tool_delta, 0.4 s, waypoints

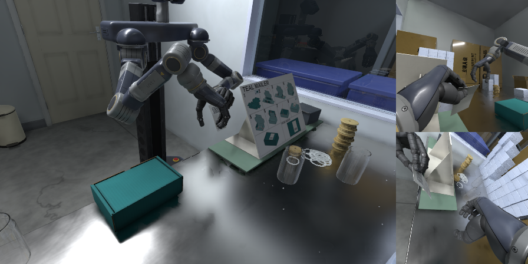R 57 319 644, -1 100 0, 98 1 17, 41, tips 15 19 124, 21 75 125, 4 75 125, -13 75 121, -28 76 110. L 97 336 847, -32 33 -89, -49 74 45, 0, tips 16 -41 123, 21 -52 125, 4 -51 125, -13 -50 122, -27 -49 109. Base. Camera 1275, 2 49 87, 100 -5 0

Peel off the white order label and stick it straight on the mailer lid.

R498497501500500500501t499499501i500500500m500499500r500500500l500500500 L502500503500500500500t501489496i500508497m500503498r500501500l500500500 B498428491
